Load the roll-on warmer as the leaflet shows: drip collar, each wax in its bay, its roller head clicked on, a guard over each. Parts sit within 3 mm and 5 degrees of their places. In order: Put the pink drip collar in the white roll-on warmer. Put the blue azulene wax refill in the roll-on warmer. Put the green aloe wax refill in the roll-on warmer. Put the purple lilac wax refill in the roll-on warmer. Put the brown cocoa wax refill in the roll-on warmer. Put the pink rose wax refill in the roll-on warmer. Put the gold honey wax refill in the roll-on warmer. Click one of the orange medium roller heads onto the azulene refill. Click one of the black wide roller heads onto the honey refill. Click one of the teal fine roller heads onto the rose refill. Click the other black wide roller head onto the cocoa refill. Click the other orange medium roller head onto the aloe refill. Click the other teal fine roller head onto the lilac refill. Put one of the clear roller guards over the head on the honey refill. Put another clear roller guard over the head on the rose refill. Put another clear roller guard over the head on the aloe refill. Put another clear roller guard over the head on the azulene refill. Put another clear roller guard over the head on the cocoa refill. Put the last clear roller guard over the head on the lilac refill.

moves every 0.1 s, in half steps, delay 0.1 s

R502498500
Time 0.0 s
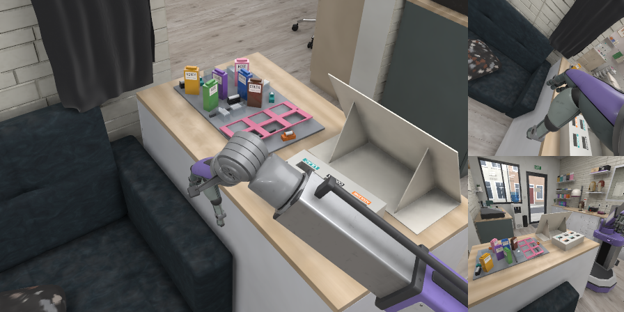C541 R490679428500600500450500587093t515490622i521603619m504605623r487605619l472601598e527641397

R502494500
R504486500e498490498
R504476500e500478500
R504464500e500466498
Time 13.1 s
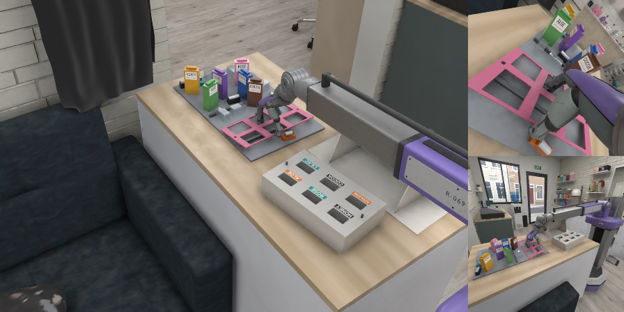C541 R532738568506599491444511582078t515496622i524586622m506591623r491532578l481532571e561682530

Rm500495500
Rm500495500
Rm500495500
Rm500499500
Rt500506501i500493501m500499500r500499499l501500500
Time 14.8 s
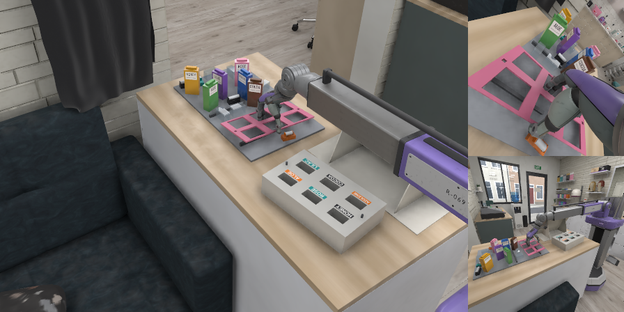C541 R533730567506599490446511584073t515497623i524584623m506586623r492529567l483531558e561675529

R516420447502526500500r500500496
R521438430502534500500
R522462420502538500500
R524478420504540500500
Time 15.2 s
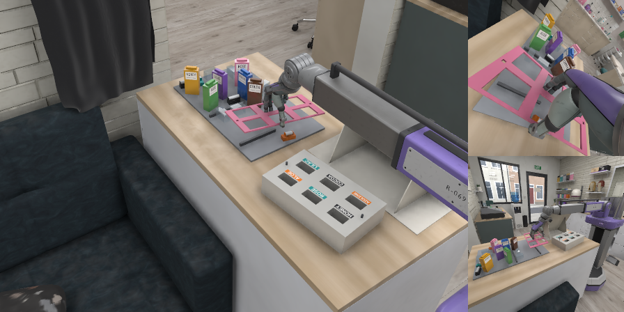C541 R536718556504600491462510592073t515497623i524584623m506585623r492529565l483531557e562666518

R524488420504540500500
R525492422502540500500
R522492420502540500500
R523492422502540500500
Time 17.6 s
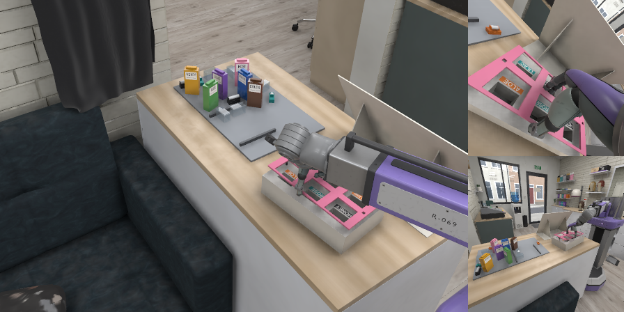C541 R556720484501600498577501564073t516497623i524585623m506586623r492528564l483531556e557668450

R502498502
hold
hold
hold
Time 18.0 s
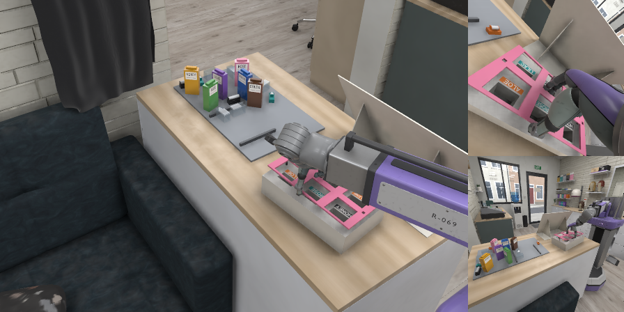C541 R556720485501600498577501564073t516497623i524585623m506586623r492528564l483531556e557668450

R500502502494500494500
R498504502489500489500
R496504502
R500502500498500496500t498511500
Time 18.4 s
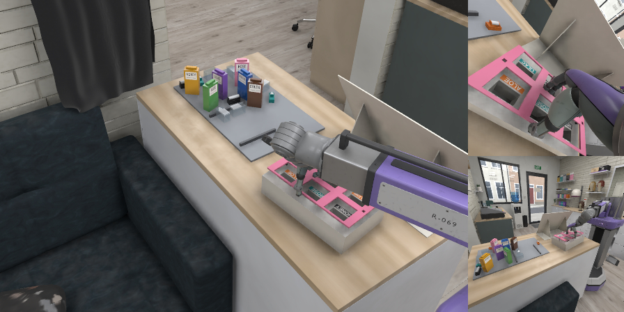C541 R556720485506600493577500564073t516497623i524585623m506586623r492528564l483531556e555669452

hold
hold
hold
R502498500
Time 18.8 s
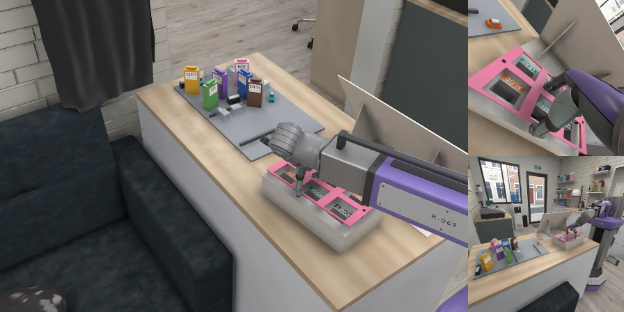C541 R556721485506600493577499564072t514498623i524585623m506586623r492528564l483531556e554669453

hold
R502502500498500498500t501511500
R502504500
hold
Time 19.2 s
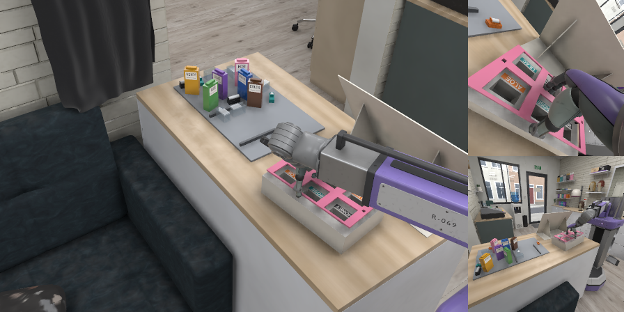C541 R556721485507599492577499564072t515498623i524585623m506586623r492528564l483531556e553670453

R502502500
R504502502500502500500
R504502504500504500500
hold
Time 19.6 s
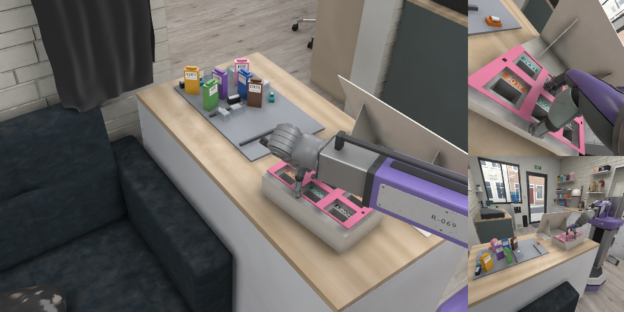C541 R556722485507599492577499563072t515498623i524585623m506586623r492528564l483531556e553670453

R504502500502500502500
hold
R502502498502498502500
R502500500
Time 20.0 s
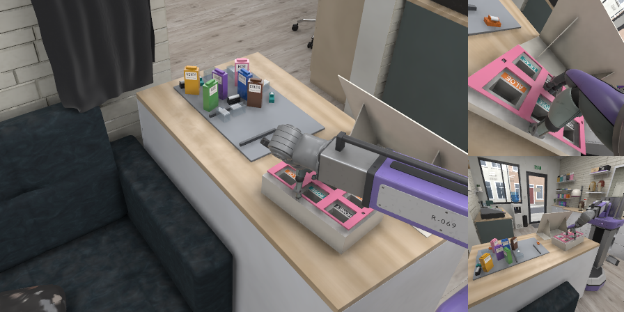C541 R556723485506600493577499563072t515498623i524585623m506586623r492528564l483531556e554671453

R504500500502498502500
hold
hold
R502498500
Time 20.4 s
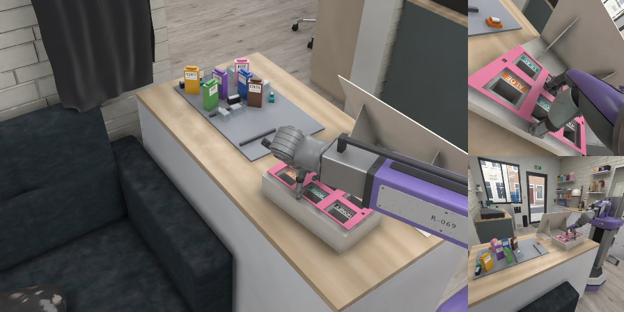C541 R556723485506600494577499564073t515498623i524585623m506586623r492528564l483531556e555671452

hold
hold
R502502500
R502506500t500508500i499492500m500495499
Rt500503500i500497500m500498500r500500499
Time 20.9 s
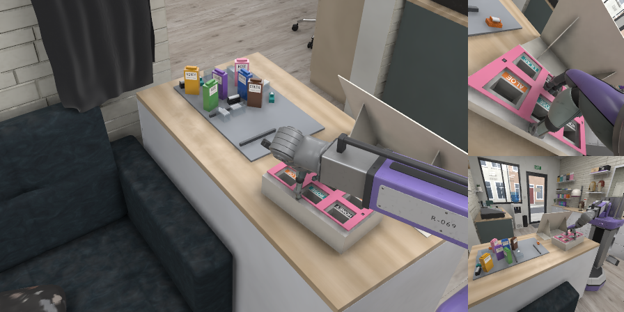C541 R556724485506600494577500564073t515498623i524585623m506586623r492528564l483531556e554672453

Rt500499500i500501500m500501500r500500501
Rr499500500
Rt500499500m500501500r500500499
Rt500499500i500501500m500501500r500500499
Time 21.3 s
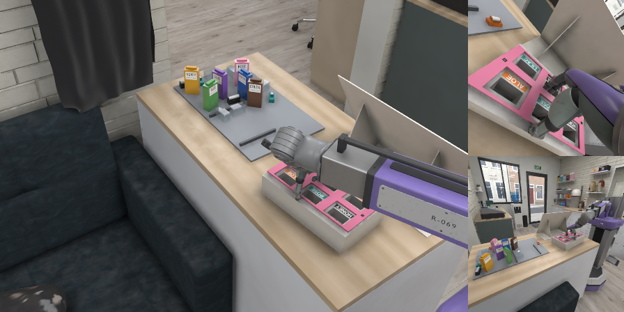C541 R556724485505600494577500564076t515496623i524587623m506588623r492528565l483531556e555672453

Rt500496500i500503500m500503500
Rt500495500i500506500m500507500r500500503l500499503
Rt500494500i500508499m500510500l499500505
Ri500508498r499502509l499501510
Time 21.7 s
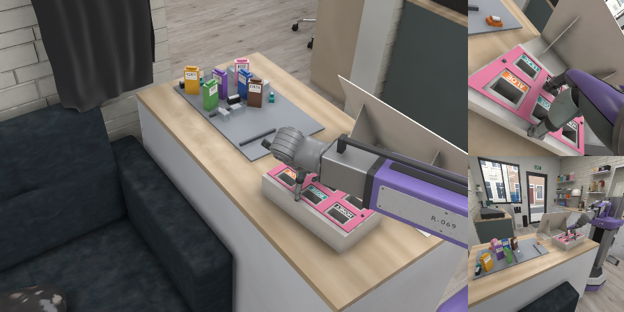C541 R556724485505600494577500564087t515492623i524593622m506595623r492528567l483530559e554672453

R502496500t500497499l500501507
R502482502500498500500m500502500r499501504l500501503
R500464506500492500500t500501499i500498500m500499499r500502505l500501506
R501452512502480500500t500506500i500494502m500495500r500501504
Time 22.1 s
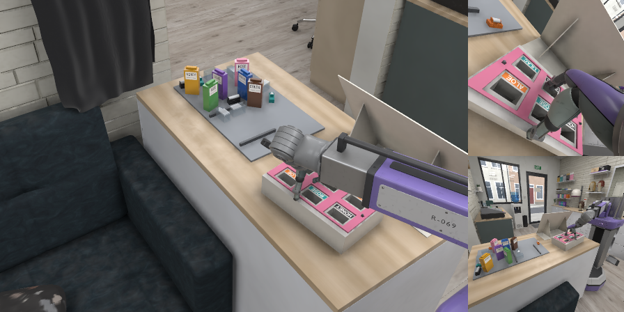C541 R556721486506600494575500566093t515490622i524597621m506598623r491530575l482531567e555669453

R499450518502470502500t500509500i500491502m500492500
R500452522500464502500t500510500i500492501m500490500
R498454524500460502500t500510500i500491501m500490500
R498458524502460502500t500511500m500490500
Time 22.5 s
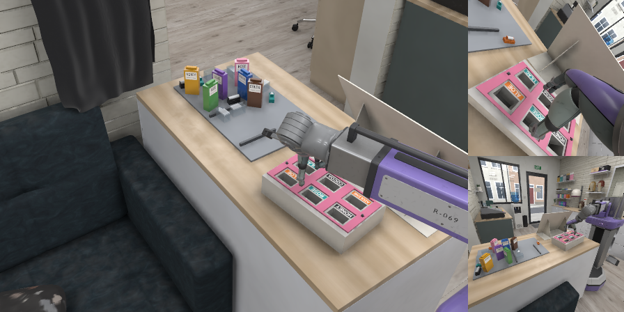C541 R555711490506600496557500582070t515501622i524586623m506587623r492531578l482532570e559661452

R500458524502460502500t500511500i500495500m500495500
R500458524502462502500t500509500m500496500
R500458524500462502500t500506500i500497500
R500458524500460502500t500499500i500499500m500497500r500500499
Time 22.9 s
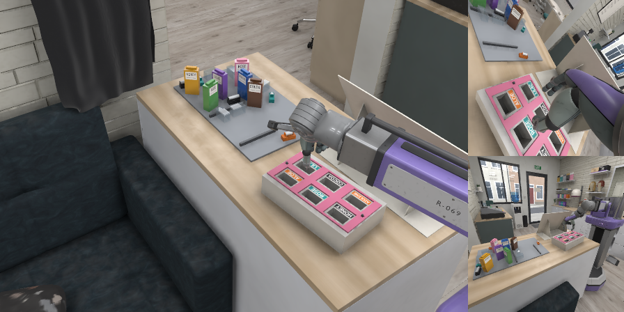C541 R554703495506600498533500595052t515513622i524581623m506581623r492531578l482532570e565654452

R498458526500460502500t500504499i499496500m500495499r500499497l501500498
R498458524502460502500t500499500i500499500m500500499r500500499l500501500
R500458524502460504500t500499500m500501500
R503458520500460504500t500501500i500501500m500502500
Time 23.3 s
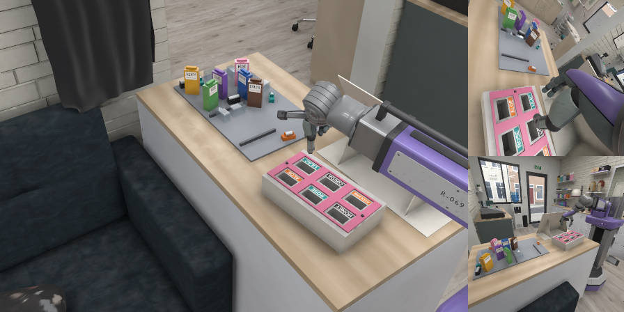C541 R553694500505600500504500600050t515513622i524579623m506579622r492531578l482532570e571648455

R505456518500462502500t500502500
R507458514500460502500m500501500
R511458507500460502500
R516458503500462502500
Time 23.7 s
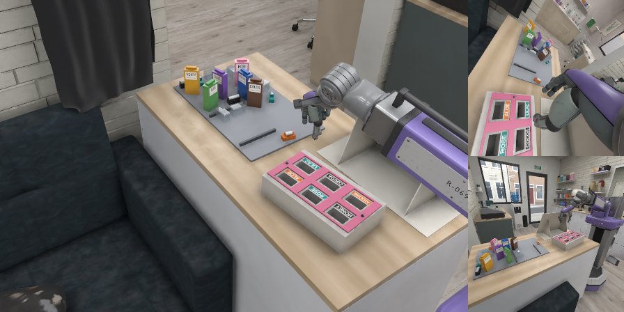C541 R554686503504600501476500597049t515515622i523580623m506580622r492531578l482533570e579641458

R520456499500462502500
R524458494498460502500
R525460490498460502500
R527458488498460502500
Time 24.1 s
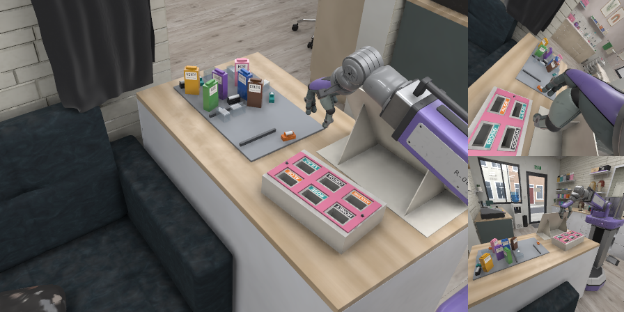C541 R558677502503600502450500587049t515515622i523580623m506580622r492531578l482533570e589634460

R529458488500462502500
R527458488500462502500
R527458488498460500500
R527458488498460500500
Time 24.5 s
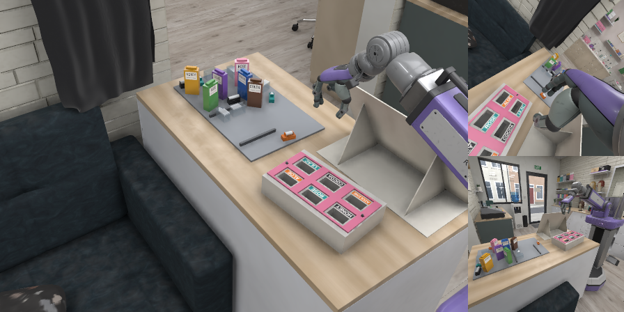C541 R563669499501600502428500569049t515515622i523580623m506580622r492531578l482533570e598627462

R527458488498460500500
R527458488498460502500
R527458488498460502500
R527460488496462500500
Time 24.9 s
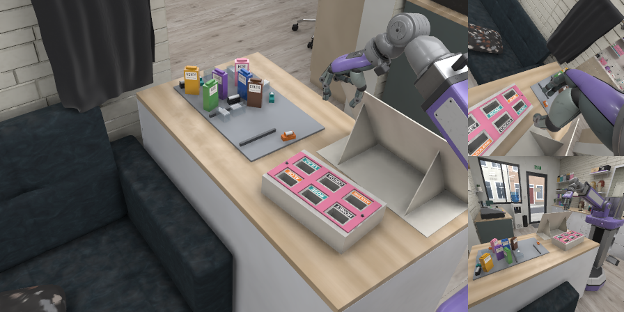C541 R568661497500600502413499549049t515515622i523580623m506580622r492531578l482533570e604622465

R525462490498466500500
R520472493498472500500
R514480495498482500500
R506490498498490500500
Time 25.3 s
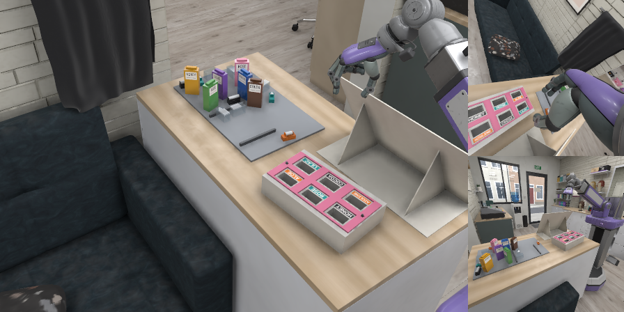C541 R572654495500600501404499527049t515515622i523580623m506580622r492531578l482533570e609615470

hold
R502500500
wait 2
B500498500
B499492500
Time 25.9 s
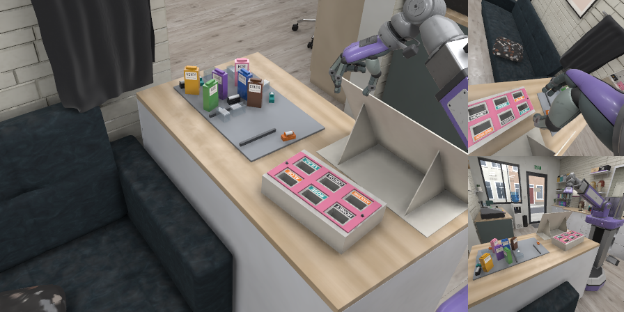C541 R572654495500600500403500526049t515515622i523580623m506580622r492531578l482533570e610615471

B498483500
B497474500
B496465501
R504498500 B495458501
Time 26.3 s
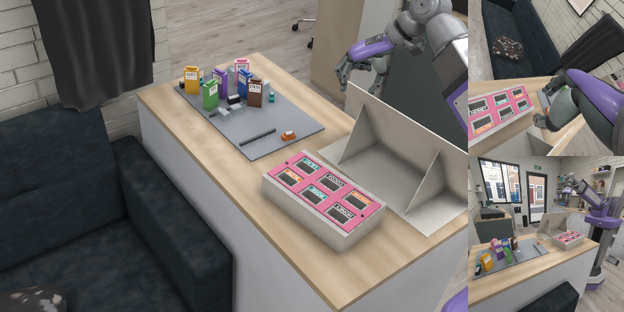C541 R578654498500600500403500526049t515515622i523580623m506580622r492531578l482533570e616615474

B494450501
B494444500
B493438501
B493434501
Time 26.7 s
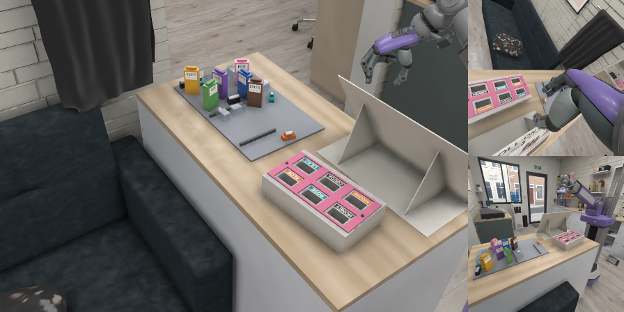C541 R599654508500600500403500526049t515515622i523580623m506580622r492531578l482533570e639615486

B492431501
B492429501
B492428501
B492428501
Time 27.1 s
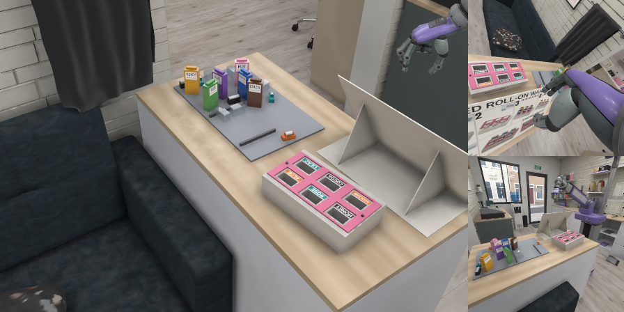C541 R624654522500600500403500525049t515515622i523580623m506580622r492531578l482533570e665615500

B492431501
B493434501
B493437501
B494442501
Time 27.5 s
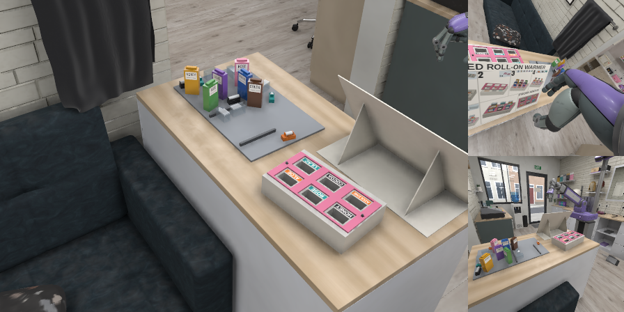C541 R650654535499600500403499525049t515515622i523580623m506580622r492531578l482533570e690615513

B494448501
B495454500
B495462500
B497471500
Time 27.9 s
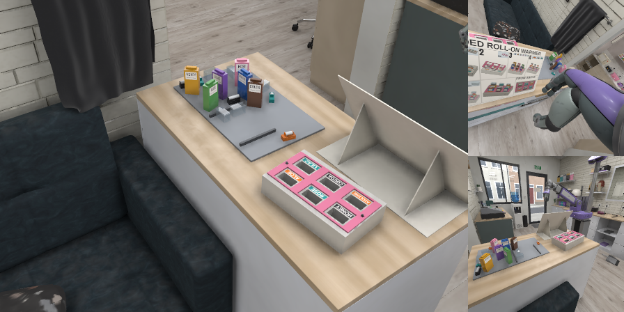C541 R669654545499600500403499525049t515515622i523580623m506580622r492531578l482533570e708615522

B498480501
B499488500
hold
hold
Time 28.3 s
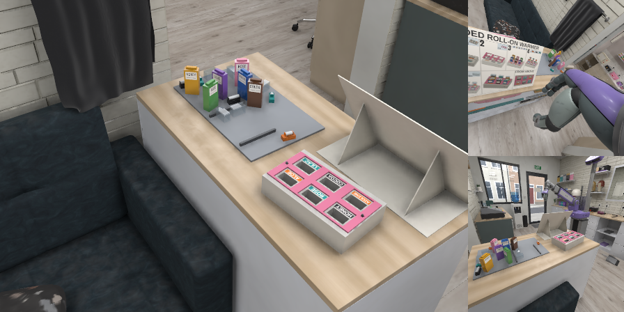C541 R676654549499600500403499525049t515515622i523580623m506580622r492531578l482533570e713615525

hold
hold
hold
hold
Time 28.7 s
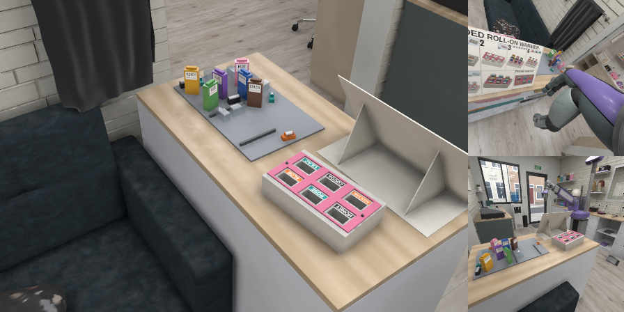C541 R675654549500600500403500525049t515515622i523580623m506580622r492531578l482533570e713615525

B501498502
B503495505
B506492508
B508488511
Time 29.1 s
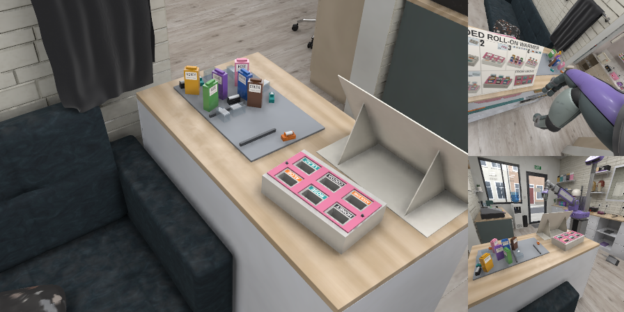C541 R675654549500600500403500524049t515515622i523580623m506580622r492531578l482533570e713615525

B511484515
B513480520
B516477523
B518473526
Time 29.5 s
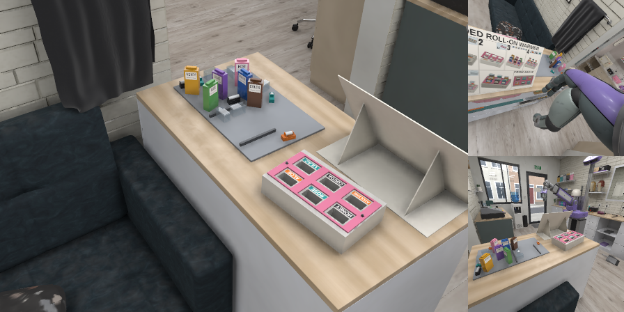C541 R673654552500600500402500520049t515515622i523580623m506580622r492531578l482533570e711615531

B521470529
B523467533
B526464536
B528461539
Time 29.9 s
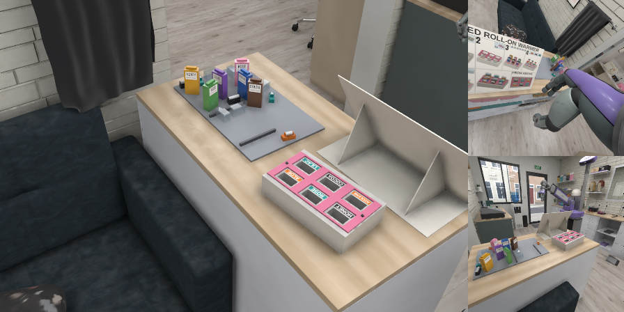C541 R667654559500600500401500510049t515515622i523580623m506580622r492531578l482533570e707615543

B530458541
B531455544
B533453547
B535451549
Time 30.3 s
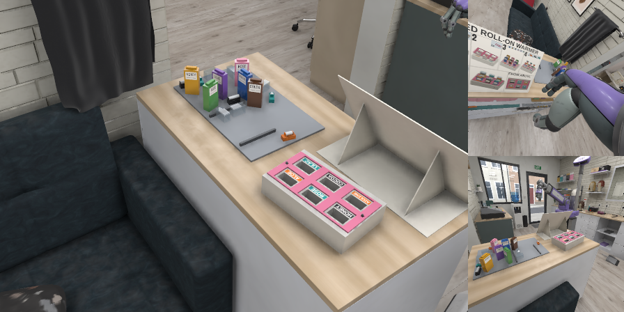C541 R658654568500600500400500498049t515515622i523580623m506580622r492531578l482533570e699615557

B537449551
B539447554
B540445555
B542442558
